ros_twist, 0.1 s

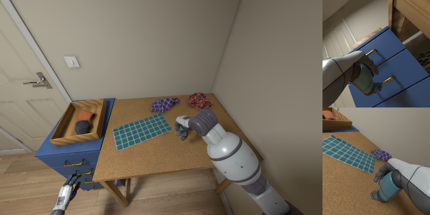R 573 -164 932, 0 -1 -100, 99 16 0, 31, tips 21 33 153, 30 84 155, 6 84 154. L 513 528 587, 81 0 -58, -58 1 -81, 30, tips 22 -34 153, 30 -84 154, 6 -85 154. Base. Head -6 41. Camera 166 -8 1506, 75 -8 -66, -10 -99 0

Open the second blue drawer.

right_twist: {linear: {x: 0.000, y: 0.000, z: 0.000}, angular: {x: 0.00, y: 0.00, z: 0.00}}
right_gripper: {position: 0.031}
right_thumb: {thumb_x: 0.000, thumb_y: 0.000, thumb_z: 0.000}
right_index: {index_x: 0.000, index_y: 0.000, index_z: 0.000}
right_middle: {middle_x: 0.000, middle_y: 0.000, middle_z: 0.000}
left_twist: {linear: {x: 0.078, y: -0.002, z: -0.055}, angular: {x: 0.00, y: 0.00, z: 0.00}}
left_gripper: {position: 0.023}
left_thumb: {thumb_x: 0.000, thumb_y: 0.011, thumb_z: -0.001}
left_index: {index_x: 0.002, index_y: 0.012, index_z: 0.000}
left_middle: {middle_x: 0.000, middle_y: 0.014, middle_z: -0.003}
cmd_vel: {linear: {x: 0.000, y: 0.000}, angular: {z: 0.00}}
head: {pan: 0.00, tilt: 0.00}
